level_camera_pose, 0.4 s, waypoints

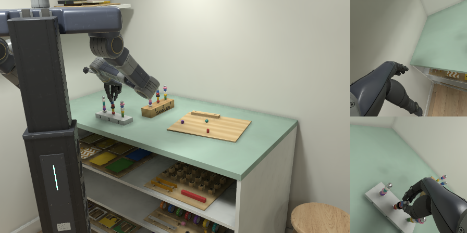R -352 561 1746, -1 100 0, 40 0 92, 6, tips 15 34 124, 24 54 126, 6 57 125, -10 43 56, -22 41 51. L -723 437 1651, 0 100 0, 17 0 -99, 96, tips 15 12 123, 21 -106 124, 4 -106 125, -13 -107 122, -28 -104 102. Base. Camera 683, -1 36 93, 100 2 0
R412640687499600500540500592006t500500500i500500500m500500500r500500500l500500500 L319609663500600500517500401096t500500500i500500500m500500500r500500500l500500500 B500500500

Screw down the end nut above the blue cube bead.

R412640686500600500585500553000t502511497i498493497m500494498r499499501l501498502 B499499500
